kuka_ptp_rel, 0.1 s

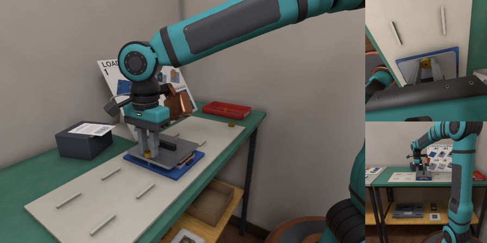R joints -19 0 111 0 69 117, 605 185 59, 0 0 -100, 99 -15 0, 25. Camera 320 574 321, 40 -84 -36, -90 -43 -1

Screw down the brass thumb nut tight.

PTP_REL {A1 0.11, A2 0.11, A3 -0.01, A4 0.01, A5 -0.07, A6 11.45}
GRIP(14.8)
